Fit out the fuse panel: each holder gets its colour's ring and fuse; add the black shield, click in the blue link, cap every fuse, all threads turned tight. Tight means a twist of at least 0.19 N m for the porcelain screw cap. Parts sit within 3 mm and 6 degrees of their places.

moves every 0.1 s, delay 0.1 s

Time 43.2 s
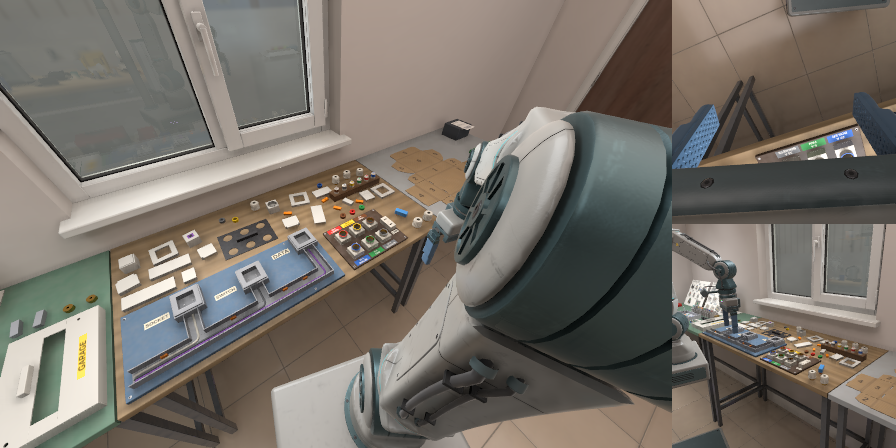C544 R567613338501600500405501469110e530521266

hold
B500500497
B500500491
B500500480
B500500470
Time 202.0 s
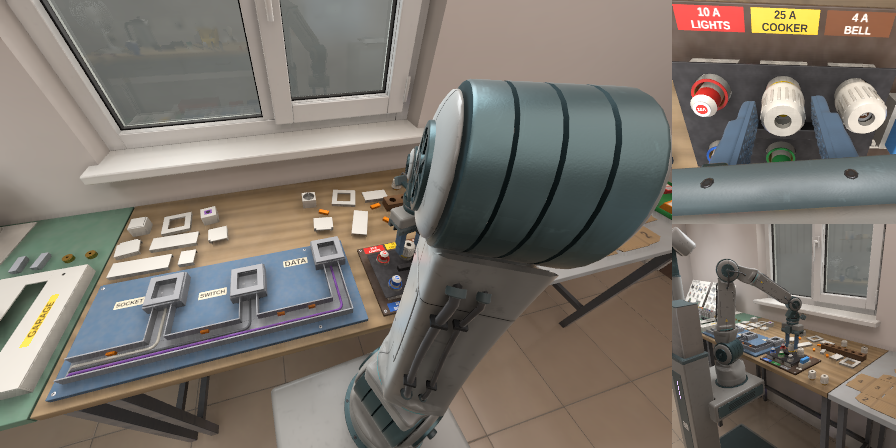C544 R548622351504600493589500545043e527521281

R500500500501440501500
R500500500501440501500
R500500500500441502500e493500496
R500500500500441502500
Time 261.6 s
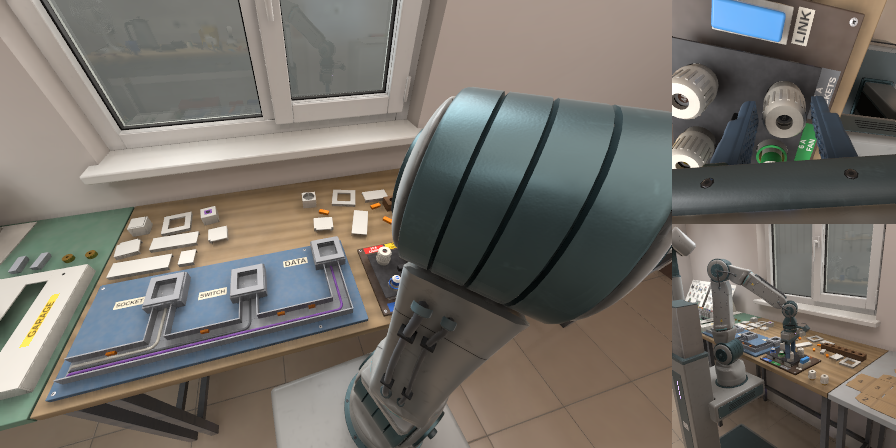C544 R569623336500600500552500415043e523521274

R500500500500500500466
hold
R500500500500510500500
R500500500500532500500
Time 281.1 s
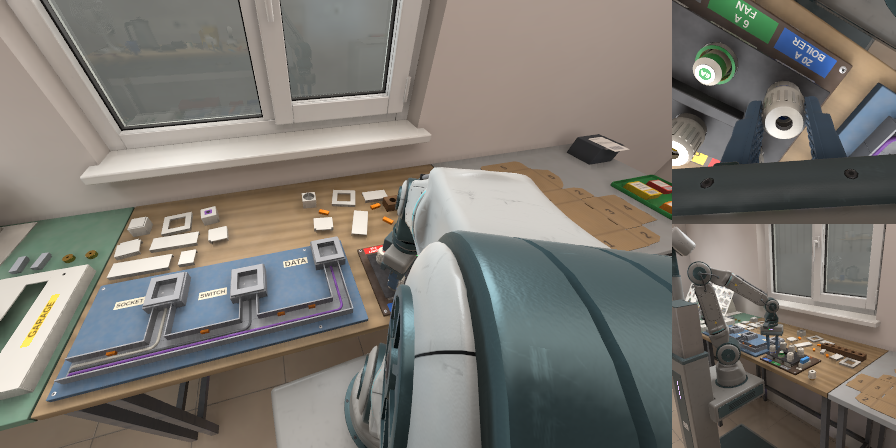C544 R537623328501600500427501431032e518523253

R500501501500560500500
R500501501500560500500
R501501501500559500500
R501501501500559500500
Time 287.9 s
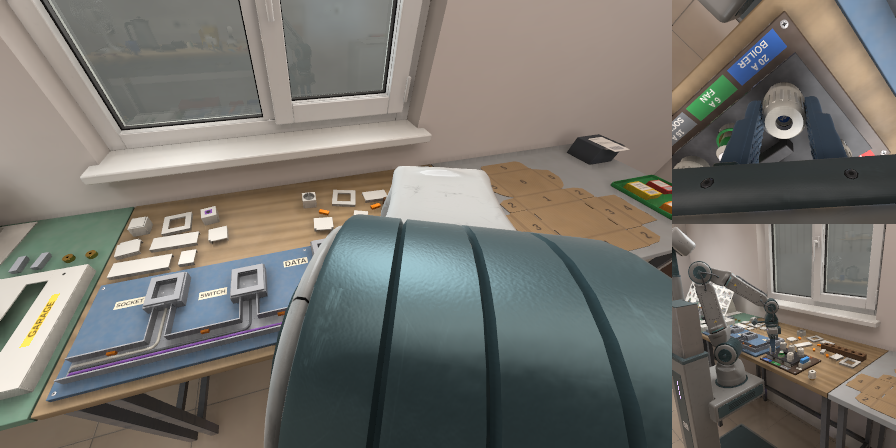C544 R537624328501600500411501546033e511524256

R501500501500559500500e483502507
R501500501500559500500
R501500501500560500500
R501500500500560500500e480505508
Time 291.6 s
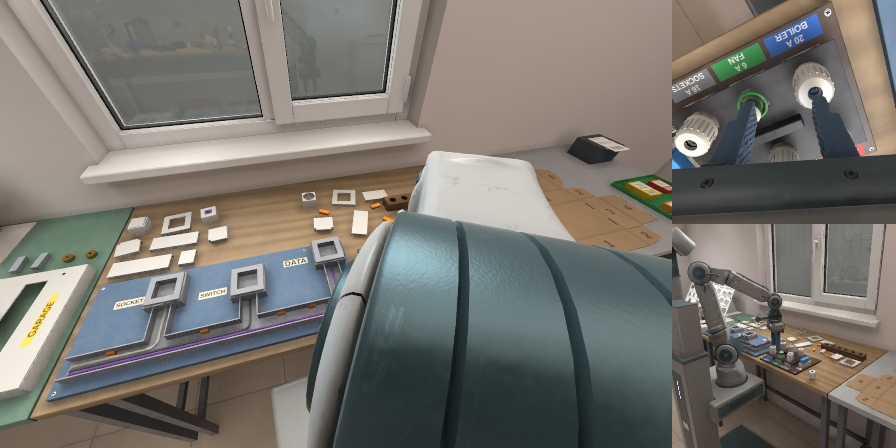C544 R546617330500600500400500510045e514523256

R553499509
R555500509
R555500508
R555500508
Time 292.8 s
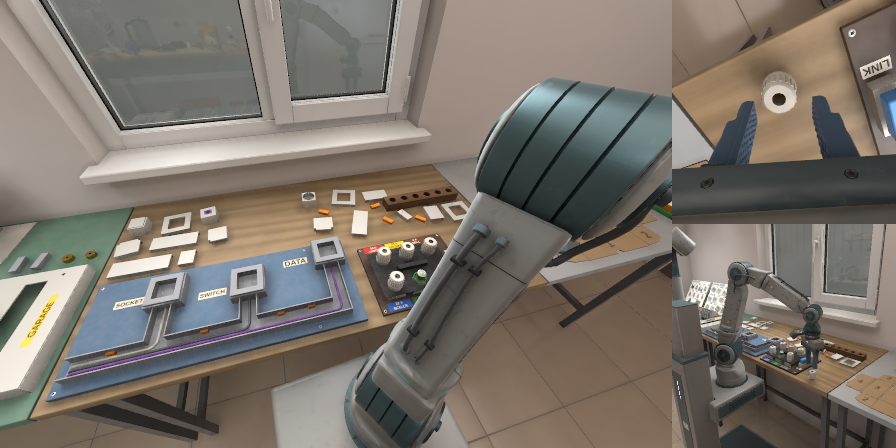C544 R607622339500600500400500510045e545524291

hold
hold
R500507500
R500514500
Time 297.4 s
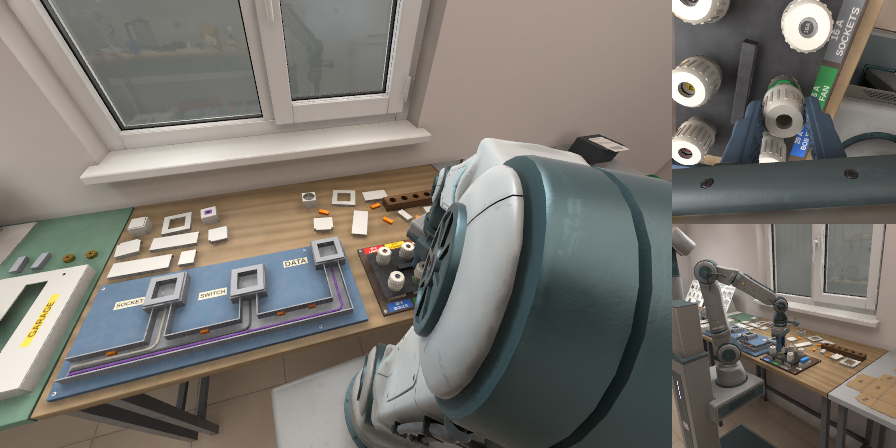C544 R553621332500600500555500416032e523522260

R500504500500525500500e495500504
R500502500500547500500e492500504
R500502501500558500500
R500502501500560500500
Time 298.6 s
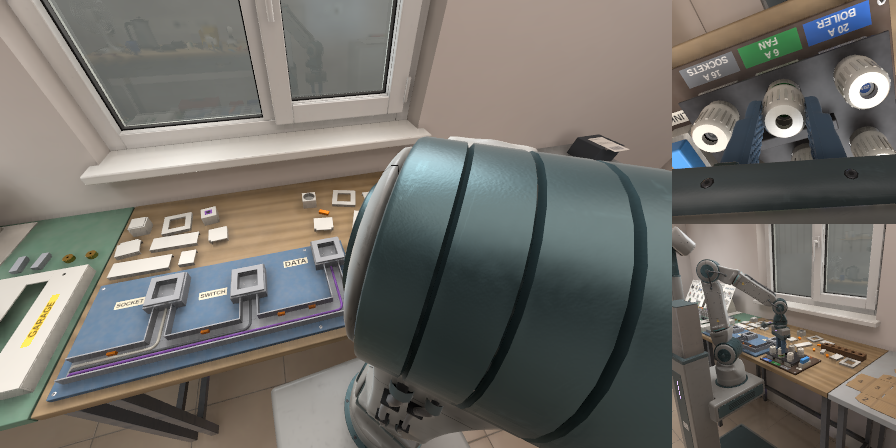C544 R553622332501600500401501511032e516522264

R500502500500561500500
R500502500500561500500e492501506
R500502500500560500500
R500502500500560500500
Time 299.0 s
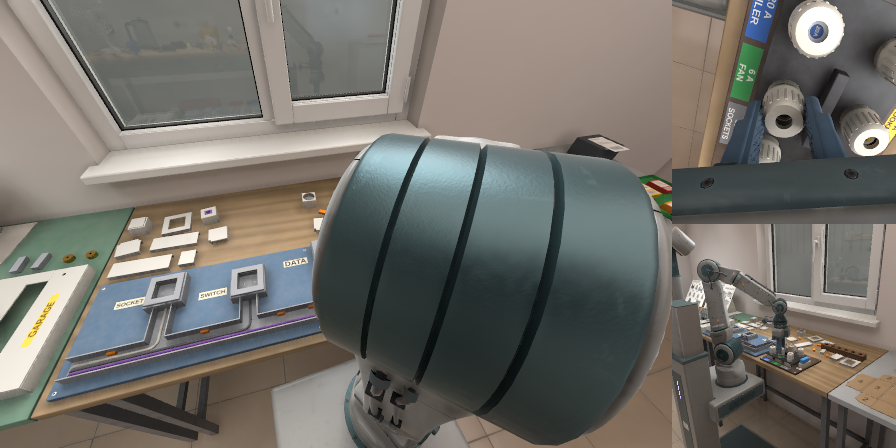C544 R553622332501600500447501585032e513522266

R500502500500561501500
R500502500500561501500e491502507
R500502500500560500500
R500502500500560500500
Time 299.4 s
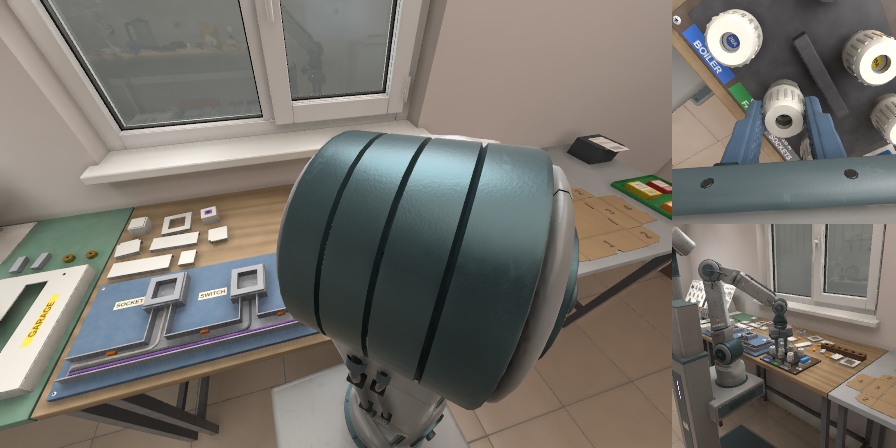C544 R553622332501600500533500594032e510522268

R500502500500561500500
R500502500500561500500e487503509
R500502500500561500500
R500502500500556500500
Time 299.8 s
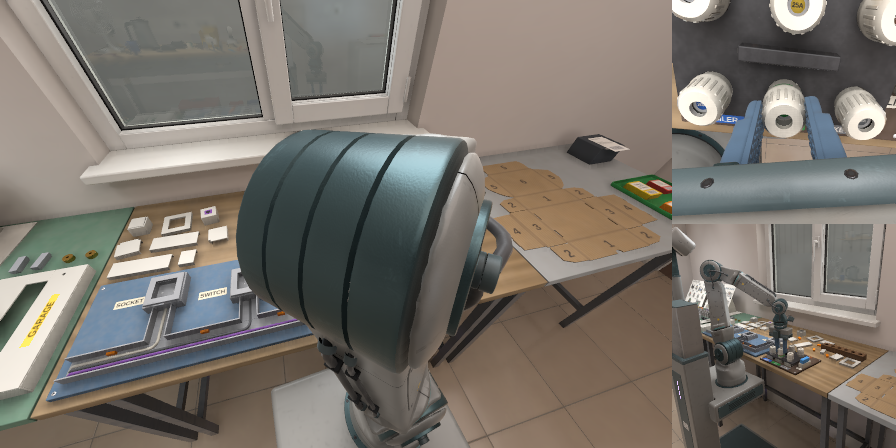C544 R553623332501600500595499532032e505523270

R500501500500535500500
R500501500500513500500
R500501500500503500500
hold
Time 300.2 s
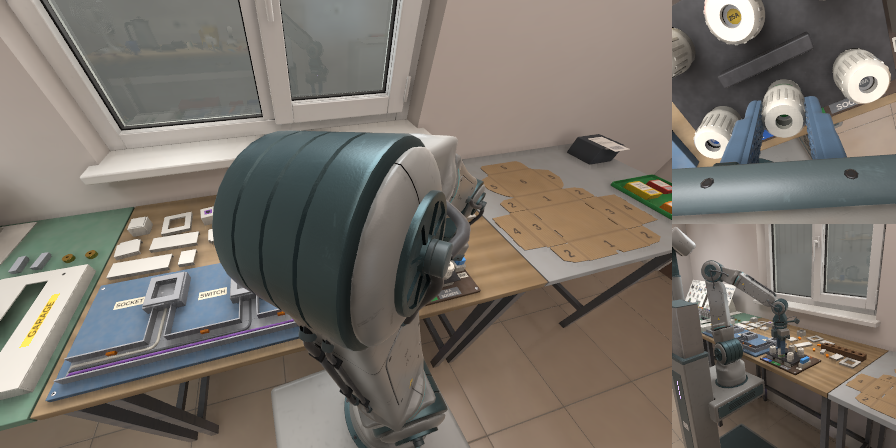C544 R553623332501600500600499490032e501524273

hold
R500501500500500500511
hold
hold
hold
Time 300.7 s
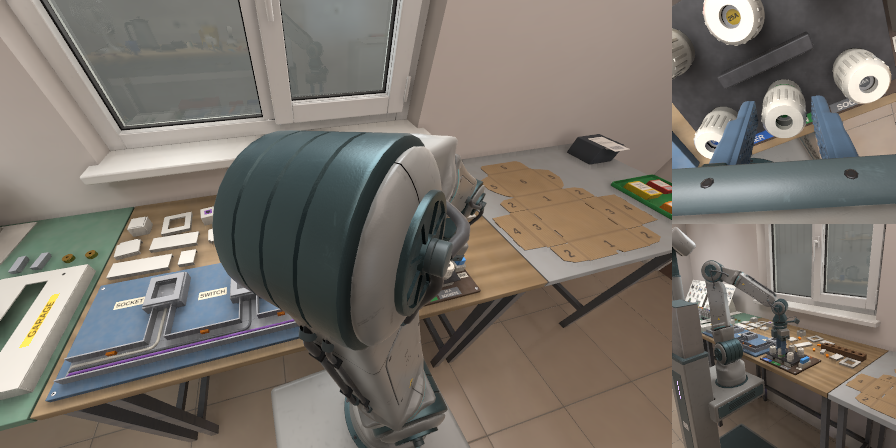C544 R553623332501600500600499490043e501524273

R500500500500496500500
R500500500500475500500
R501499500500453500500
R500499501500443500500e512497493
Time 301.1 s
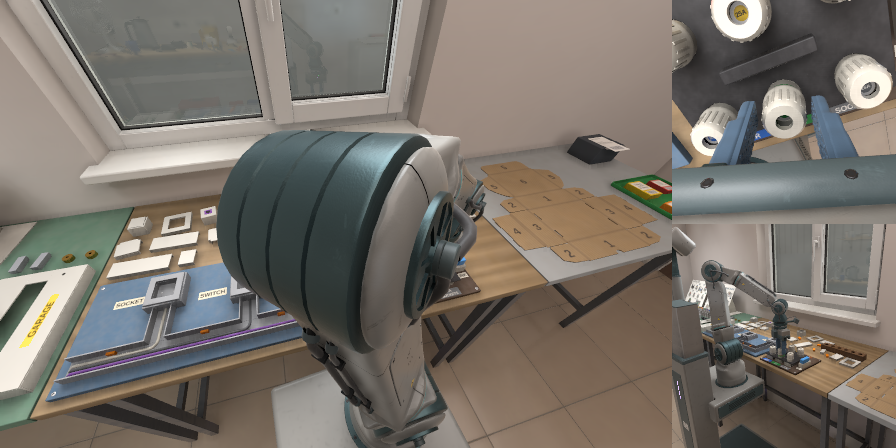C544 R553623332501600500600499506043e503524272

R500499501500441500500
R500500500500440500500
R500500499500440500500
R500500500500441500500
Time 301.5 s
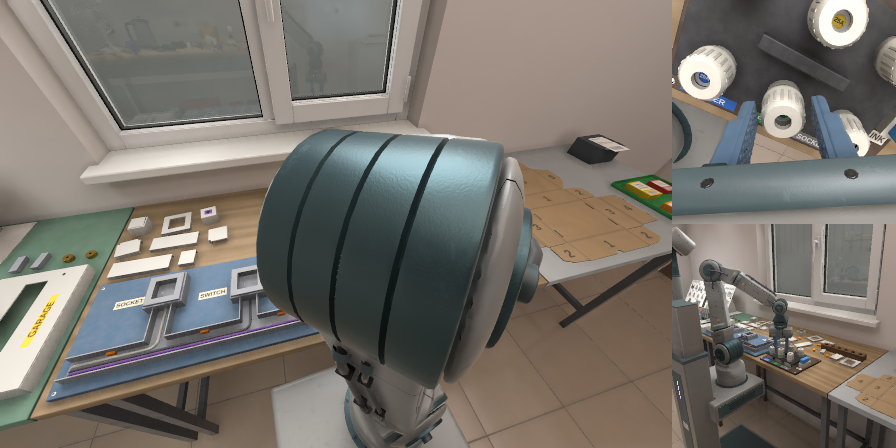C544 R553623332501600500559500580043e508522269

R500500500500441500500
R500500500500440500500e507499497
R500500500500440500500
R500500500500441500500
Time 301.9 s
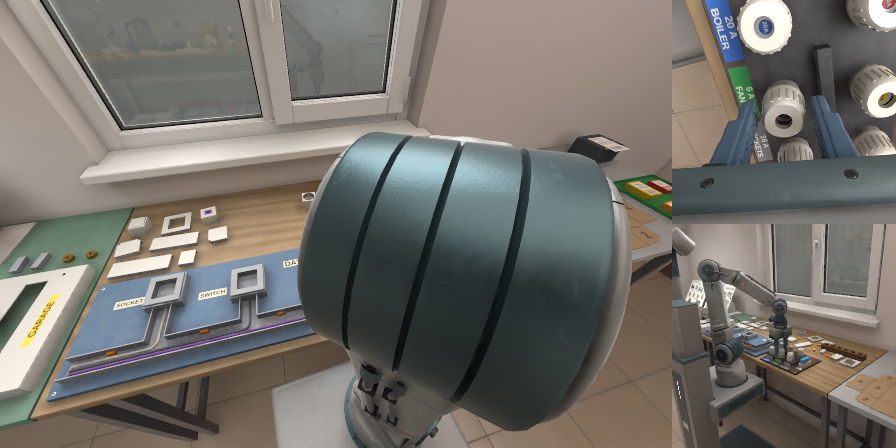C544 R553623332501600500474500597043e512522266

R501500500499441500500
R500500500500440500500
R500500500500440500500
R500500500500441500500e504500498
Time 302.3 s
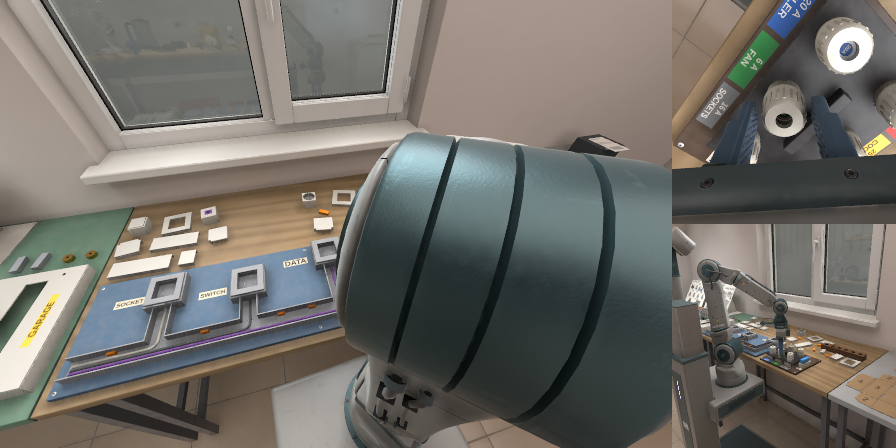C544 R553623332500600500409500540043e516522265

R500500500500441500500
R500500500500440500500
R500500500500440500500
R500500501500440500500
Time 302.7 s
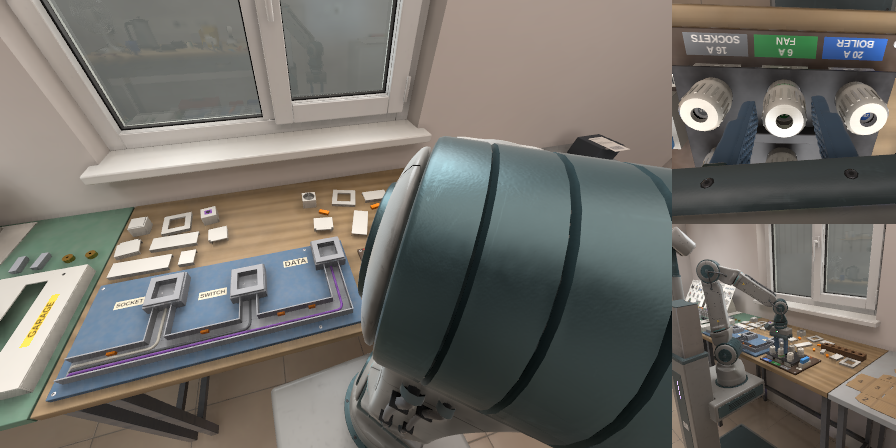C544 R553622332500600500411500454043e518521263

R500500500500441500500
R500500499500441500500
R500500500501440500500
R500500500501440500500e503500498
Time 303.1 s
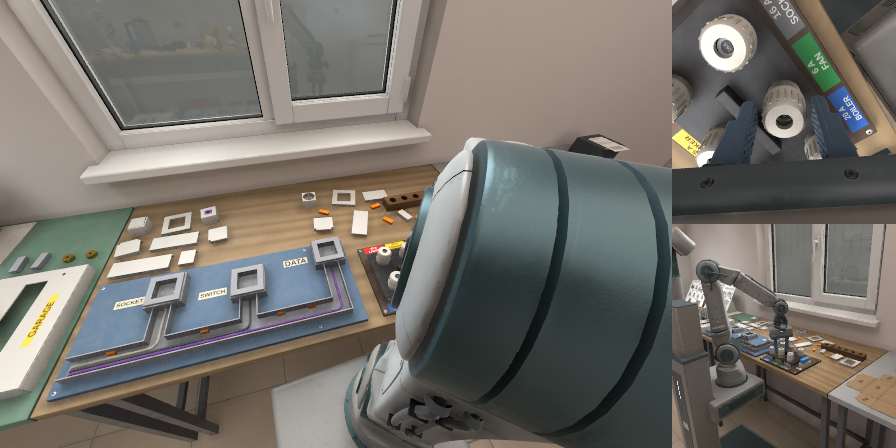C544 R553623332501600500480500402043e521521262

R500500500500445500500
R500500500500466500500
R500500500500487500460
R500500500500498500460
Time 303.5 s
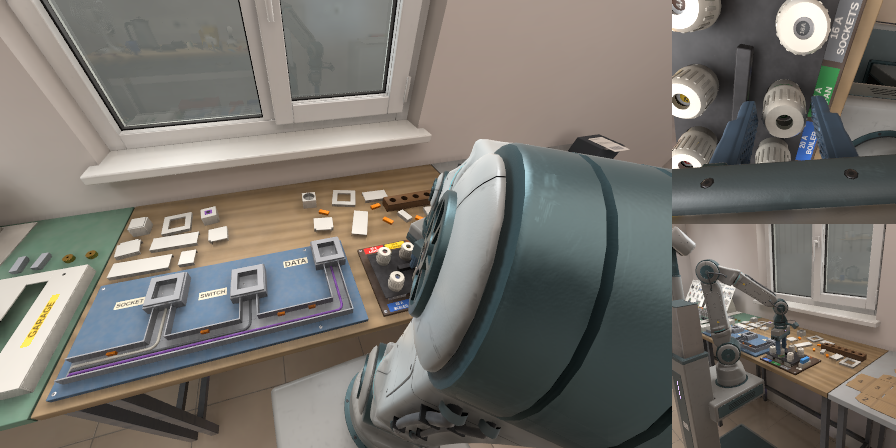C544 R553623332500600500552500414043e523521261

R500500500500501500467
hold
R500500500500504500500
R500500500500525500500
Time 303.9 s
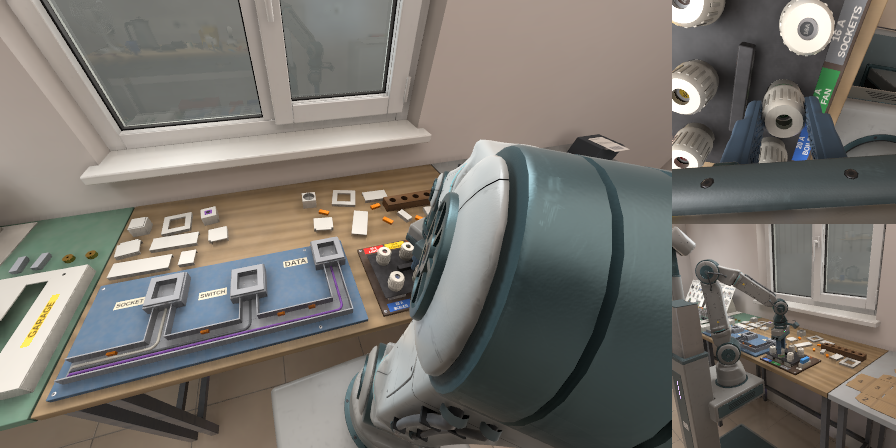C544 R553623332500600500553500415033e523521261

R500500500500547500500
R500500500500557500500
R500501500500559500500
R500501500500560500500
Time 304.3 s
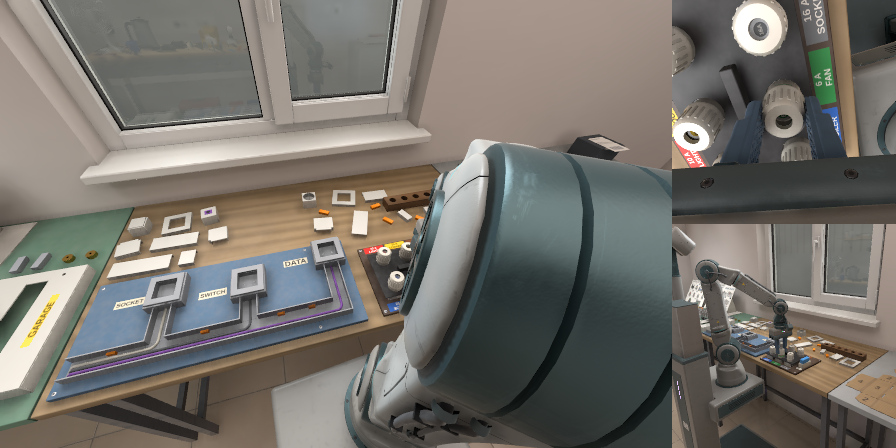C544 R553623332501600500498500400033e522521262

R500501500500560500500e492501505
R500500500500560500500
R500500500500560500500
R500500500500560500500
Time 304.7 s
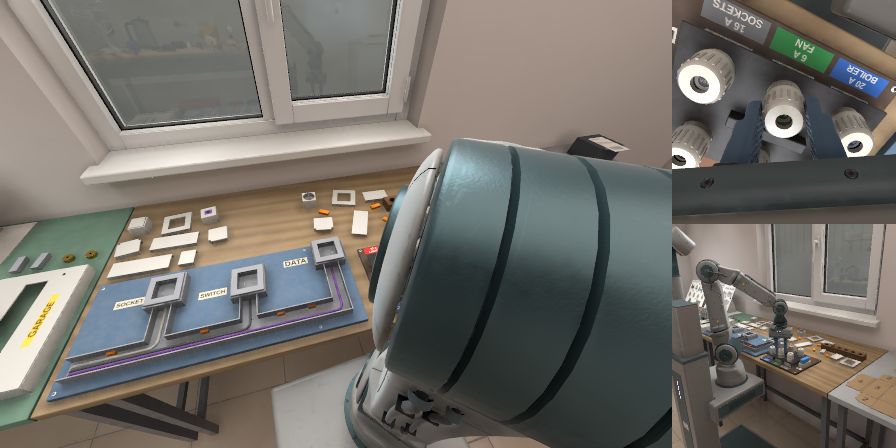C544 R553623332501600500421501439033e519521263

R500500500500560500500
R500500500500559500500
R500500500500559500500
R500500500500560500500e492501506
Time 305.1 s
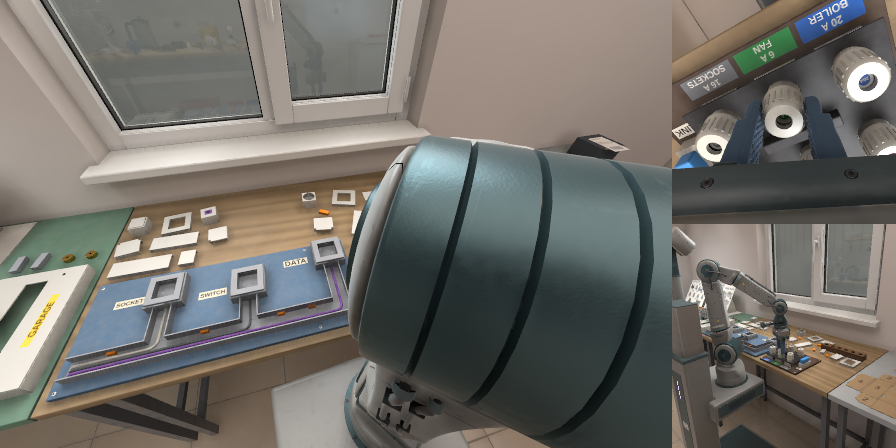C544 R553623332501600500403501524033e516522264

R500500500500560500500
R500500500500560500500
R500500500500560500500
R500500500500559500500e491501506
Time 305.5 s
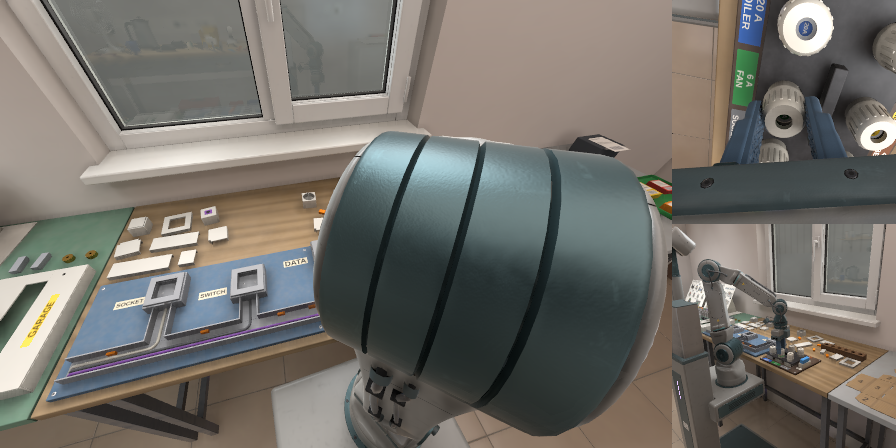C544 R553623332501600500458501591033e513522266

R500500500500559500500
R500500500500560500500
R500500500500560500500
R500500500500560500500e488503507
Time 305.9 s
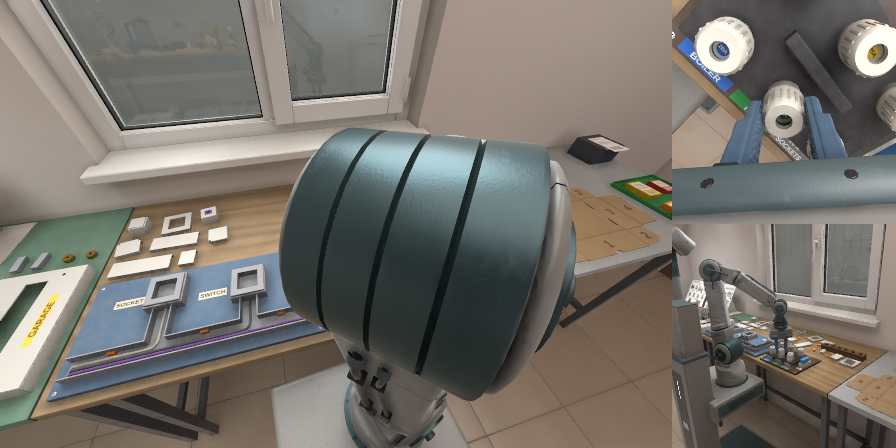C544 R553623332501600499545500589033e510522268

R500500500500560500500
R500500500500559500500
R500500500500555500500
R500500500500535500500
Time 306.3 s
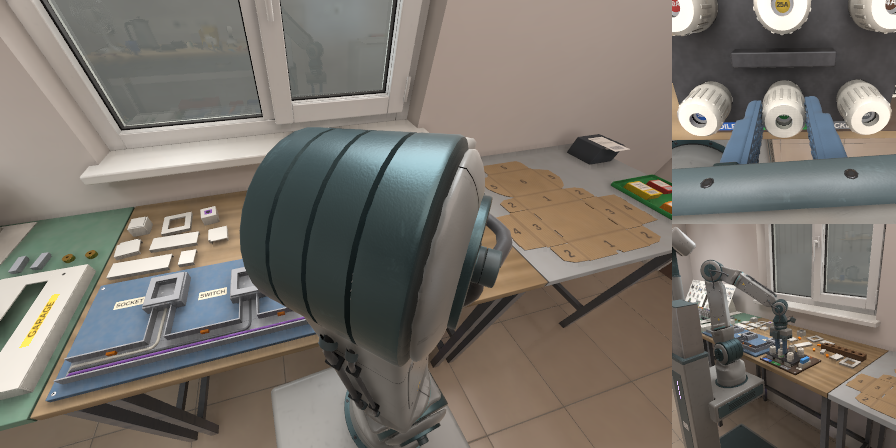C544 R553623332500600499598500521033e505523271

hold
R500500500500502500500
hold
hold
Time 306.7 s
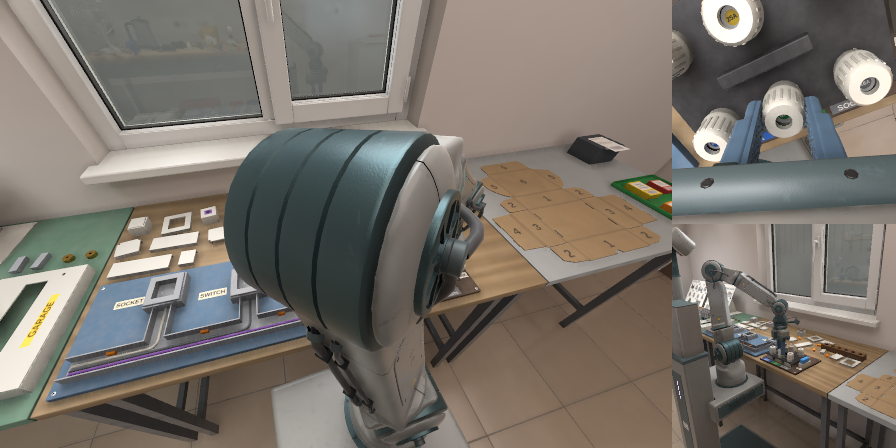C544 R553623332500600499599500490033e503524273

R500500500500500500510
hold
hold
hold
R500500500500496500500
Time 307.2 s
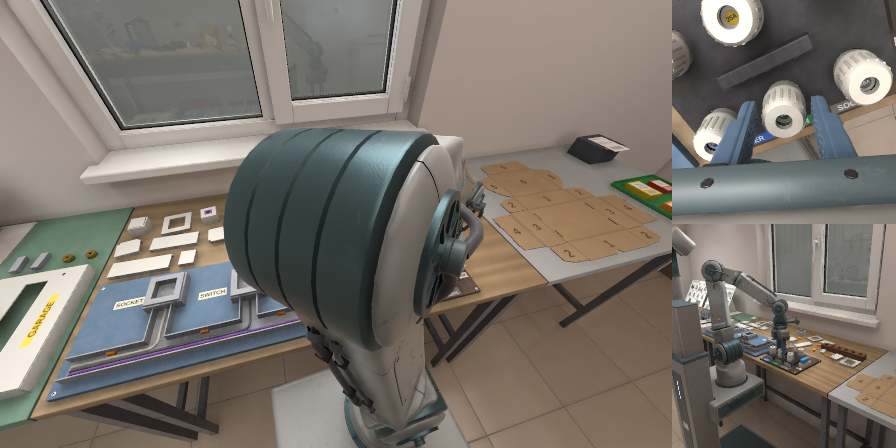C544 R553623332500600499599500490043e503524273

R500500500500475500500e504499497
R500500500500453500500
R501500500500442500500
R501500500500440500500
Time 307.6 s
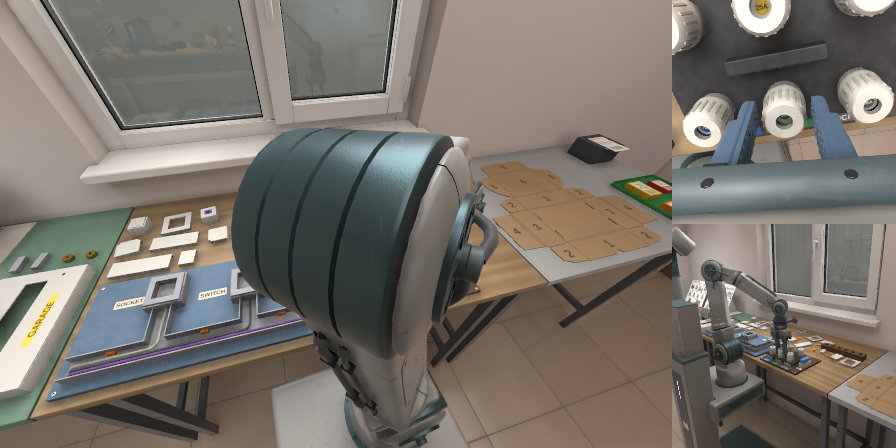C544 R553623332501600499597499526043e505523271

R500500500500440500500
R500500500500441500500
R500500500500441500500e507499497
R500500500500441500500
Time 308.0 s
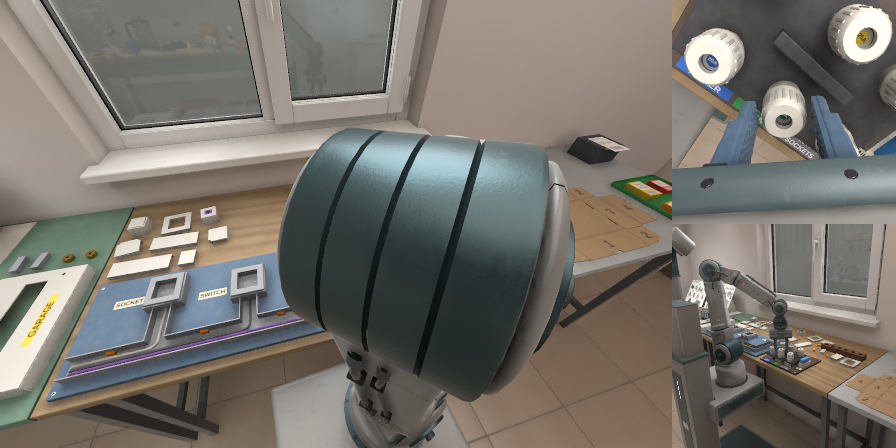C544 R553623332501600500540500592043e510522268

R500500500500440500500
R500500500500440500500
R500500500500441500500
R500500500499441500500
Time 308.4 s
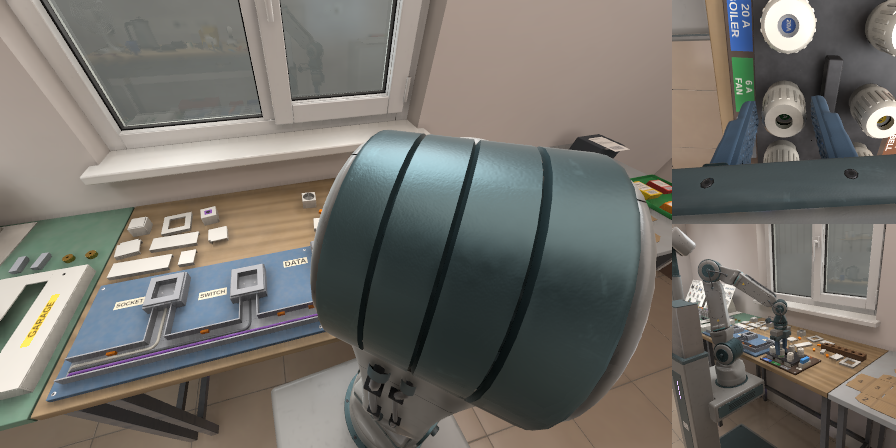C544 R553623332501600500453500588043e514522266

R500500500499440500500
R500500500500440500500e504500498
R500500500500441500500
R500500500500441500500
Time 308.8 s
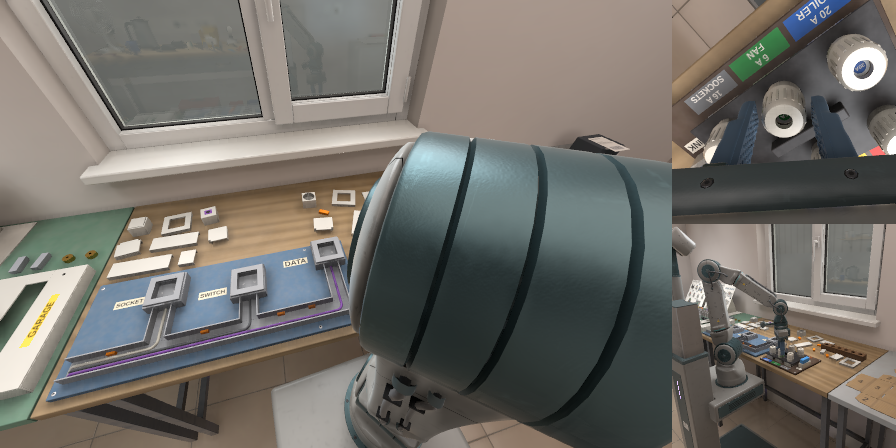C544 R553623332501600500402501519043e517521265

R500500500500440500500
R500500500500440500500
R500500500500441500500
R500500500500441500500
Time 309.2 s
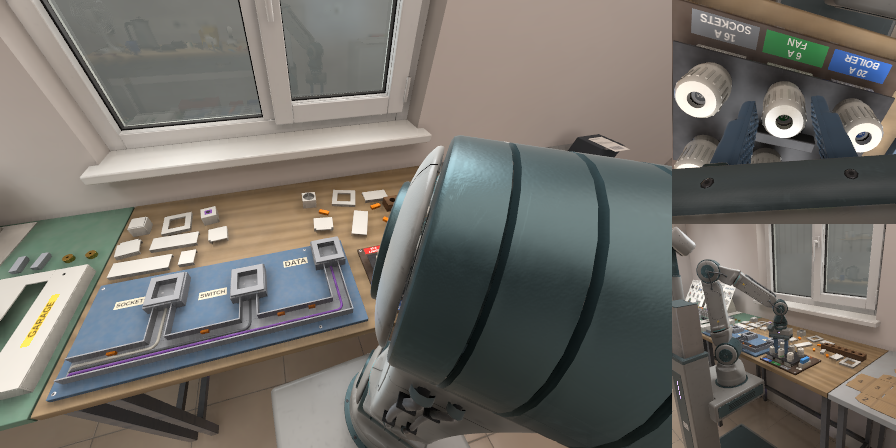C544 R553623332501600500424501435043e520521263

R500499500500440500500
R500499500500440500500e503500499
R500500500500441500500
R500500500500445500500
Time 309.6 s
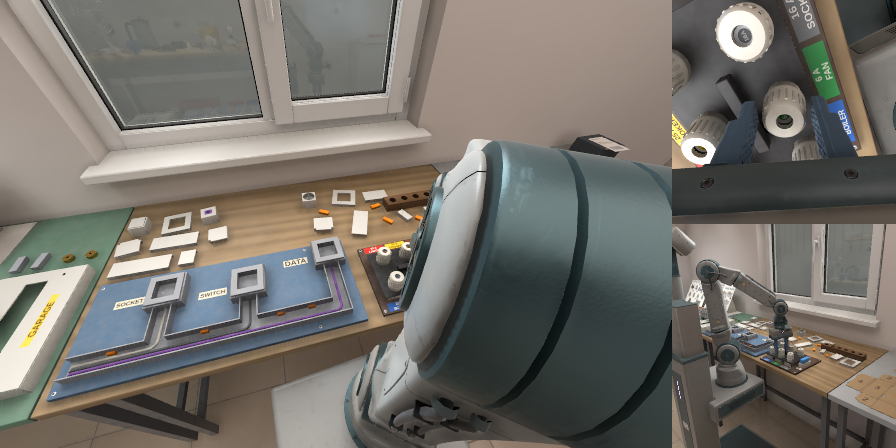C544 R553623332501600500503500400043e522521262

R500500500500465500500
R500500500500487500460
R500500500500498500460
R501500500500501500463
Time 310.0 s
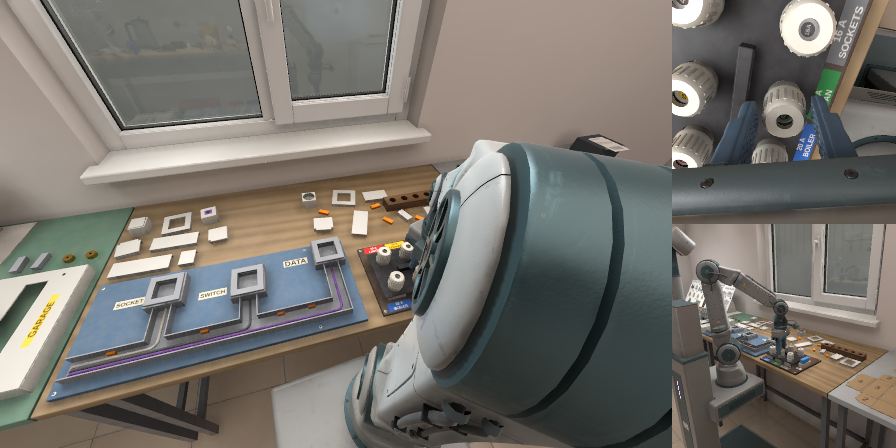C544 R553623332501600500554500416037e523521262

hold
R500500500500504500500
R500500500500525500500
R500501500500547500500
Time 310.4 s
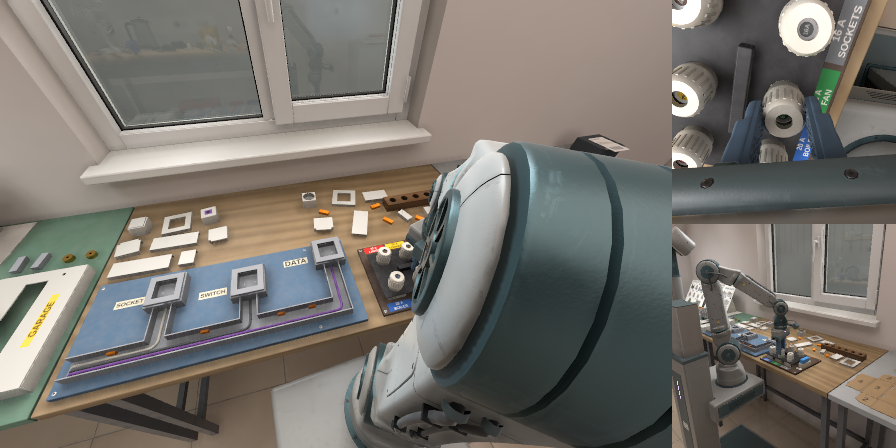C544 R553623332501600500552500414033e523521262

R500501500500557500500
R500501500500560500500
R500501500500560500500e492501504
R500501500500560500500
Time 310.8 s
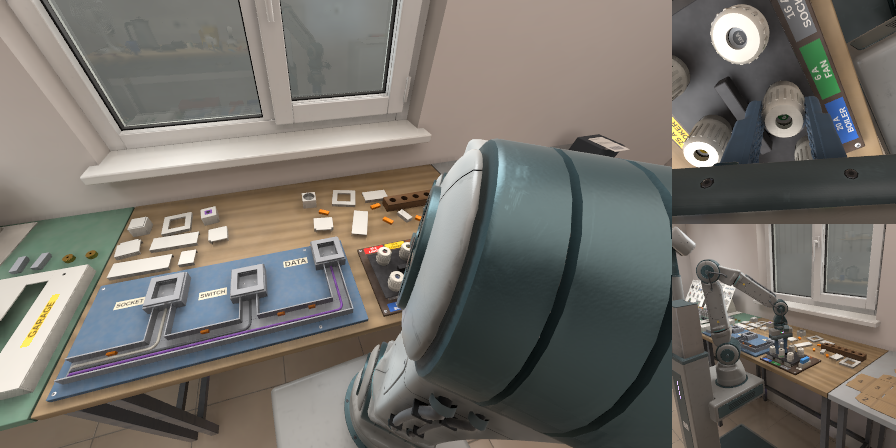C544 R553624332501600500476500403033e521521263

R500501500500560500500
R500501500500559500500
R500501500500559500500
R500501500500560500500
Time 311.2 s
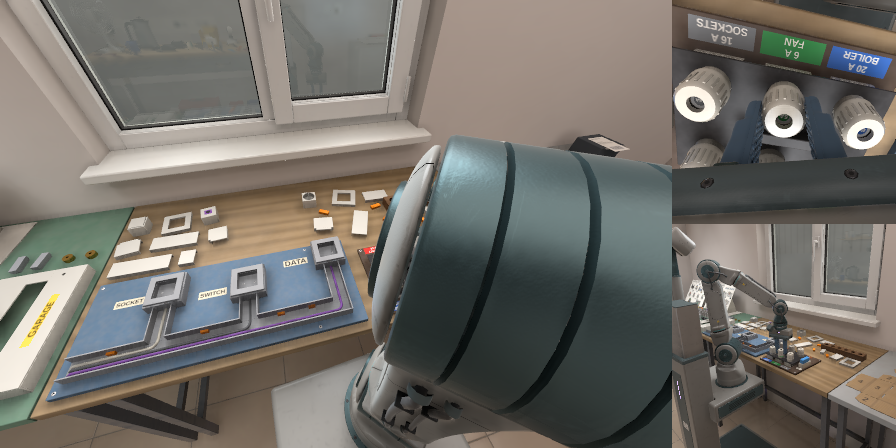C544 R553623332501600500409501458033e519521264

R500501500500560500500
R500501500500560500500e492500505
R500501500500560500500
R500501500500559500500
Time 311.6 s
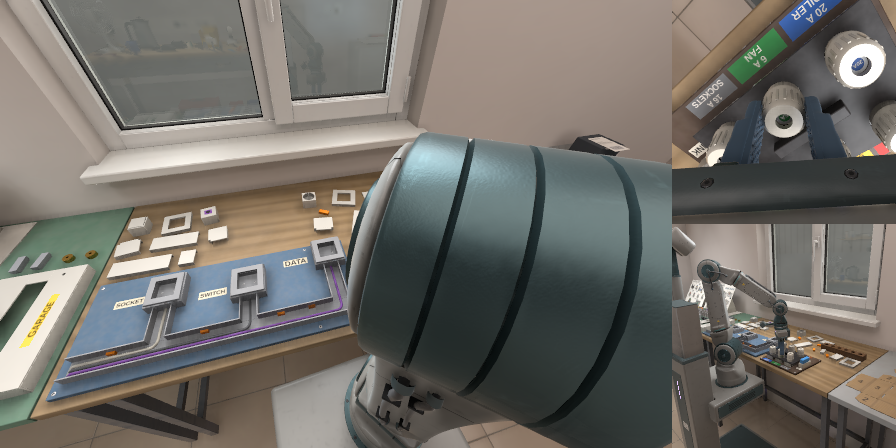C544 R553624332501600500411501545033e516521265

R500501500500559500500
R500501500500560500500
R500501500500560500500e491501506
R500501500500560500500
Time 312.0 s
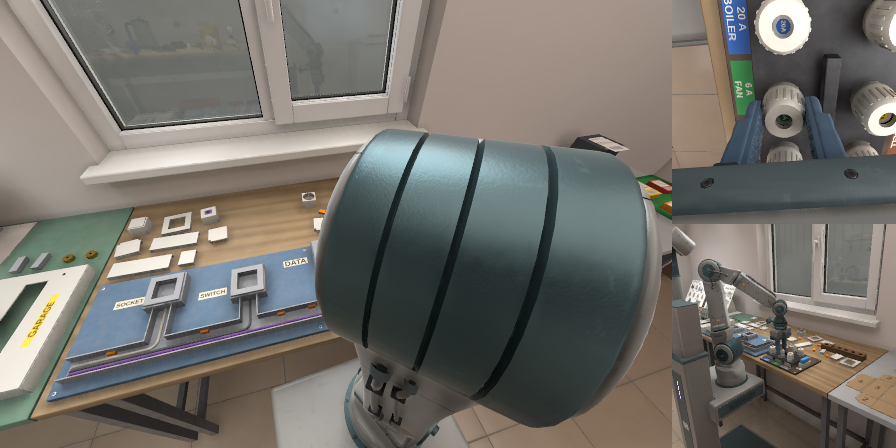C544 R553624332501600500479500598033e513522267

R500501500500560500500
R500501500500559500500
R500501500500559500500e489502507
R500501500500560500500
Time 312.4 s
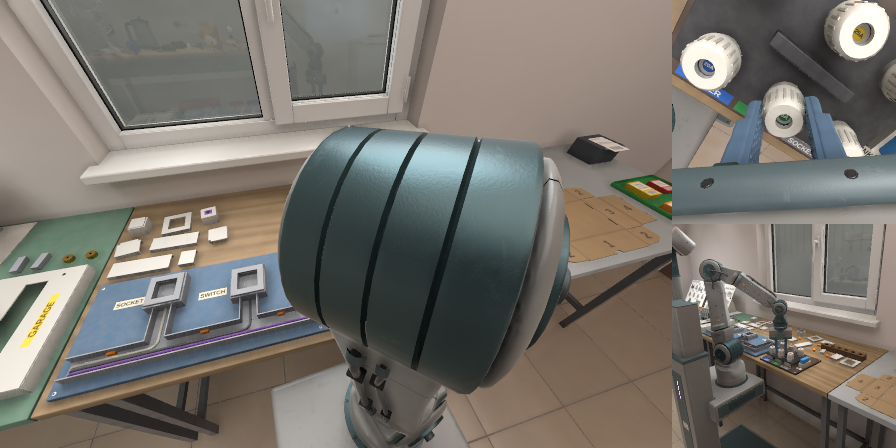C544 R553624332501600500563500577033e509522269

R500501500500560500500
R500501500500556500500
R500501501500537500500
hold
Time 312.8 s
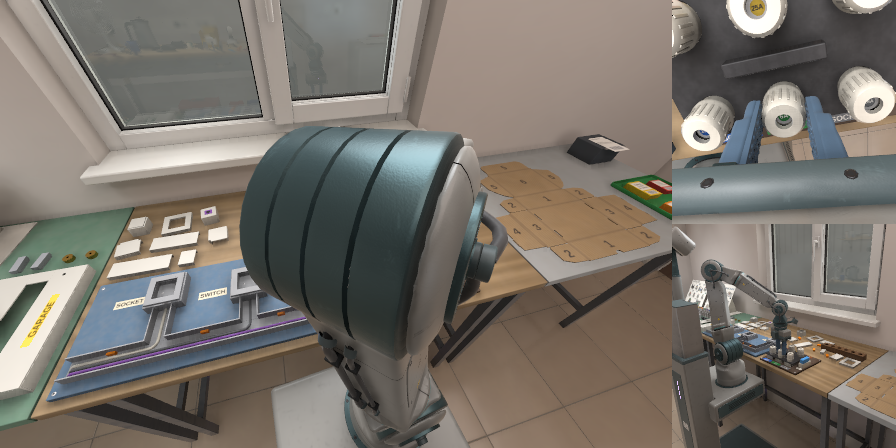C544 R553624332501600500600499503033e504523272

hold
hold
R500500500500502500513
hold
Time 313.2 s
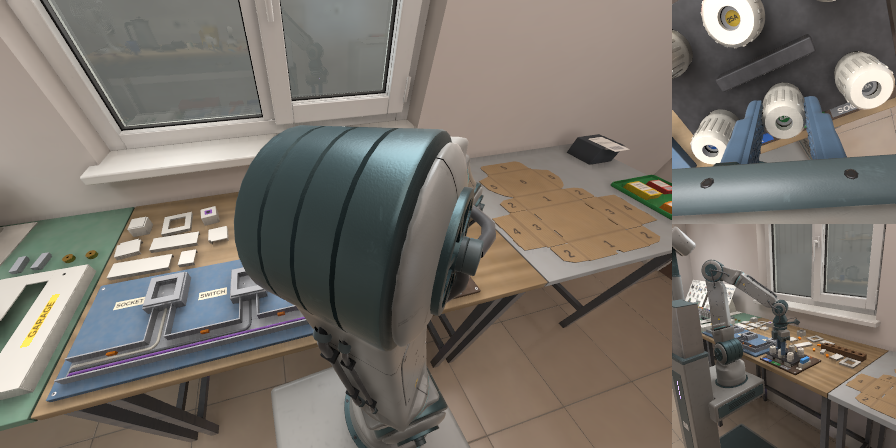C544 R553624332501600499600499491032e504523272

hold
hold
R500495500
R500486500e488504497
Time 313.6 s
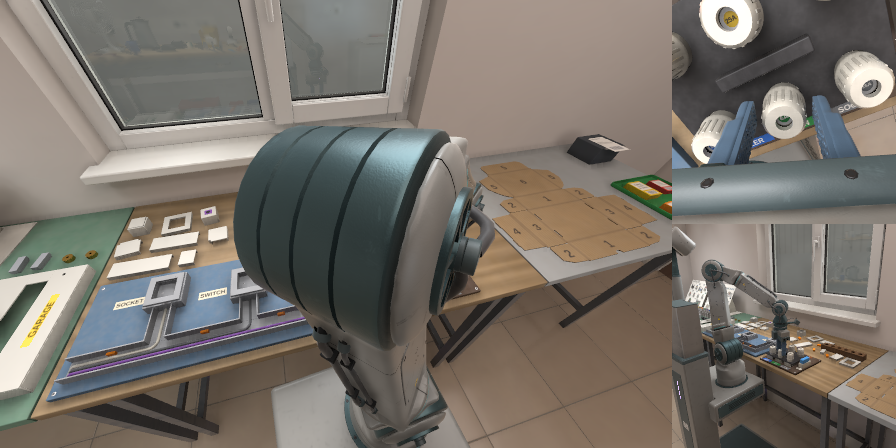C544 R553624332501600499599499490045e504523272

R500474500e483505495
R500463502e482505493
R499458505e487504494
R498458510e493502497
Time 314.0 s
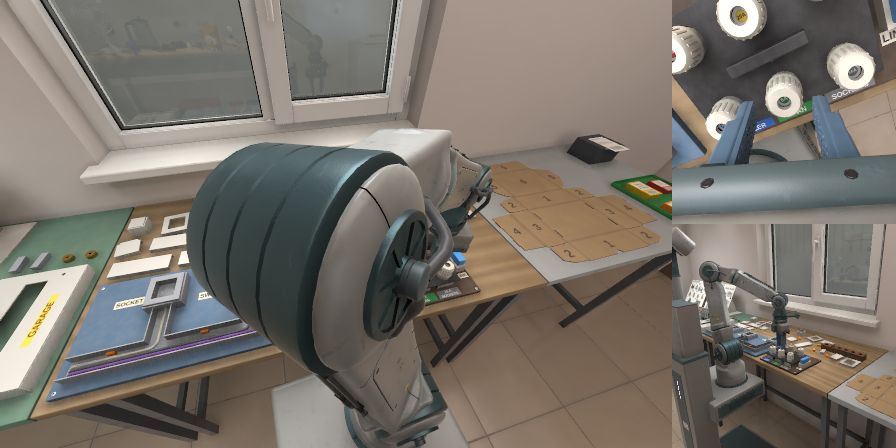C544 R553614333501600500599499490045e498525270

R497462512e498500500
R497470512e502499501
R498482509e503499502
R499493505
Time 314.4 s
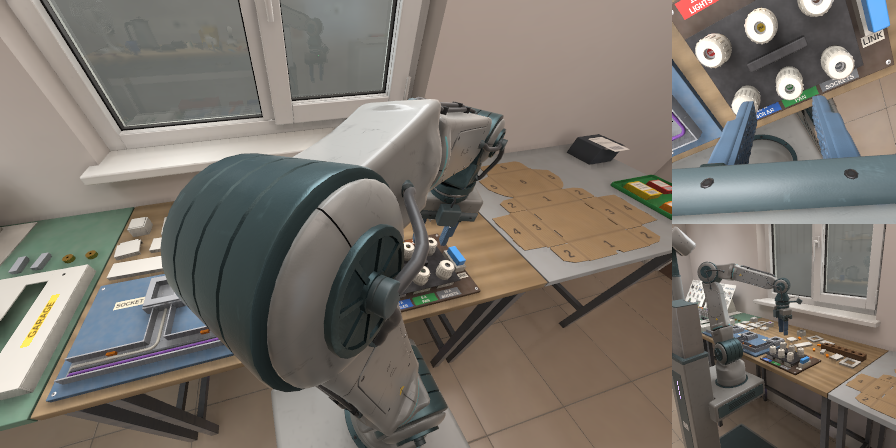C544 R551597337501600499599499489045e496526270

hold
hold
hold
hold
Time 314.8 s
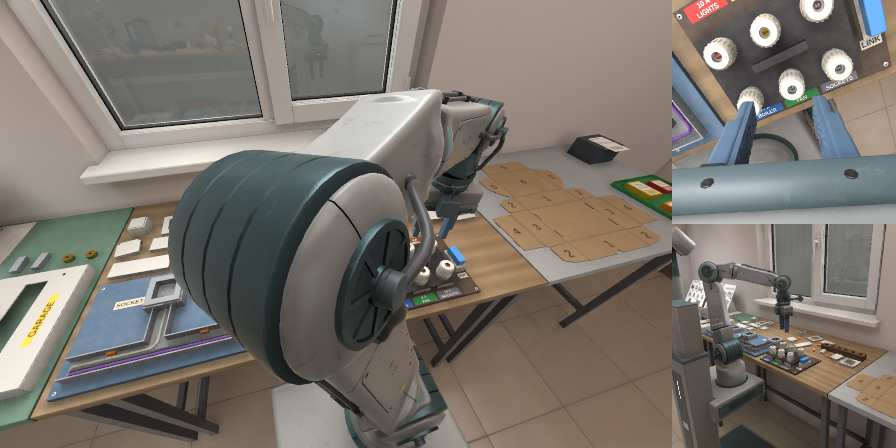C544 R551596338501600499599499489045e496525270

hold
hold
hold
hold
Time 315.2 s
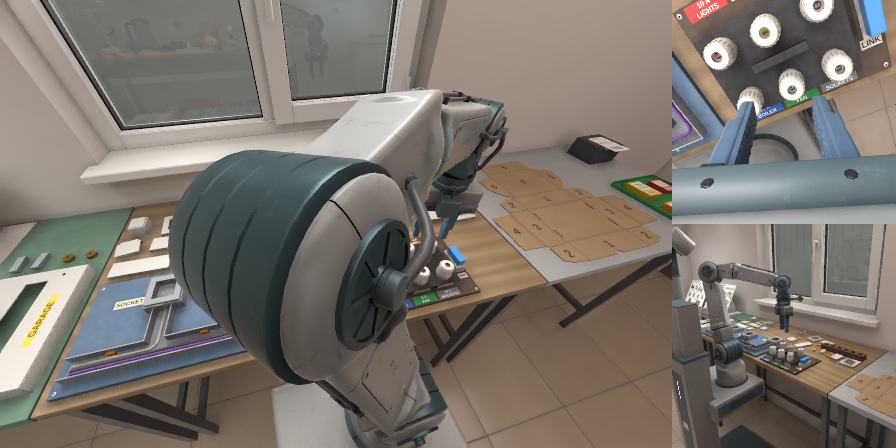C544 R551596338501600499599499489045e496525270

hold
hold
hold
hold
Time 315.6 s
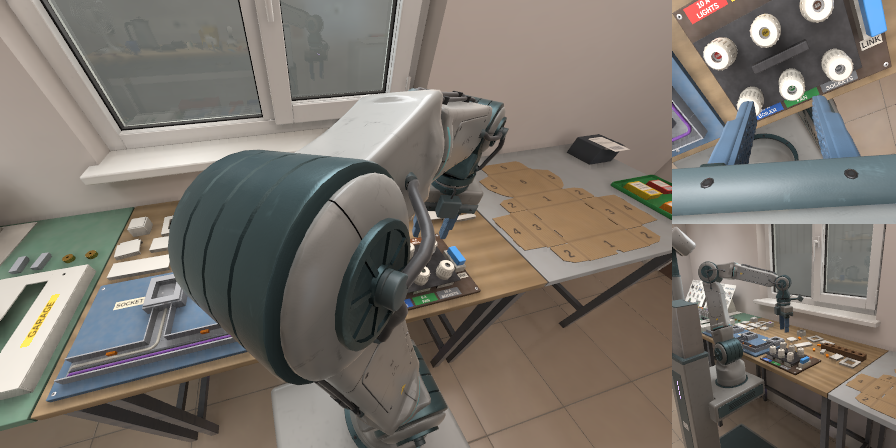C544 R551596338501600499599499489045e496525270

done
